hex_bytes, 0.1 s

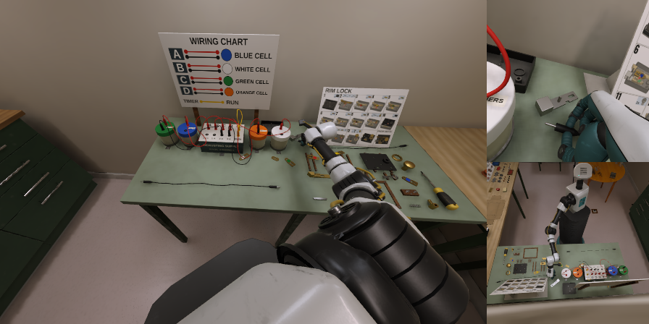R 326 632 661, -26 96 11, 39 0 92, 0, tips 17 35 106, 19 55 107, 6 45 63, -10 42 56, -22 42 51. Base. Head -32 50. Camera 657, 0 77 64, 100 0 0

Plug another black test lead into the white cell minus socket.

8418017B97EE7CF7FAFFF800800800800800800800800800800800800800800800800800800800800
